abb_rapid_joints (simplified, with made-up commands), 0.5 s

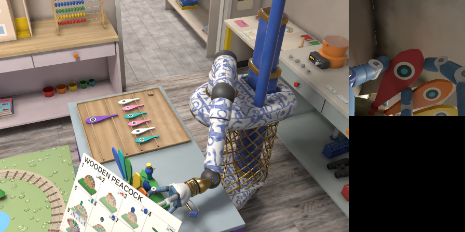R joints -62 76 -4 56 62 -58 -17, 608 569 112, 98 21 0, 8 -35 93, 50, tips 0 -35 147, 28 17 147, -28 16 146. Torso joints 481. Base. Camera 835 1339 1140, -29 -73 -62, -94 35 2
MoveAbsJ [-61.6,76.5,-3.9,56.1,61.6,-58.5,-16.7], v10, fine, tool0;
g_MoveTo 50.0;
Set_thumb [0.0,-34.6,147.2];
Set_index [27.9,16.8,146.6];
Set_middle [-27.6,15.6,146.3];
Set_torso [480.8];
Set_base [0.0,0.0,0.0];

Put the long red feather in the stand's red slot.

g_MoveTo 59.0;
Set_thumb [0.0,-38.1,147.4];
Set_index [31.0,18.2,146.6];
Set_middle [-32.5,18.2,146.1];
